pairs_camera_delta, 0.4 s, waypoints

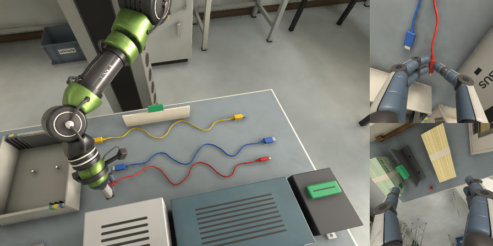R -813 163 452, 0 53 85, -7 85 -53, 126, tips 0 -75 146, 12 74 147, -12 74 147. L -213 171 586, 0 53 85, 49 74 -47, 5, tips 0 11 144, 12 -10 146, -12 -11 146. Base. Camera 1456, 0 -53 -85

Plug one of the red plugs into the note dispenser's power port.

R: position x=+0 y=+0 z=+0 rotation rx=-0.1 ry=-0.1 rz=+0.0 | L: position x=+50 y=-24 z=-20 rotation rx=+0.5 ry=-15.5 rz=-25.1 grip=-5 thumb thumb_x=+0 thumb_y=-18 thumb_z=-9 index index_x=+0 index_y=+16 index_z=-8 middle middle_x=+0 middle_y=+15 middle_z=-7 | base forward=+1 left=+0 turn_left=+0.0
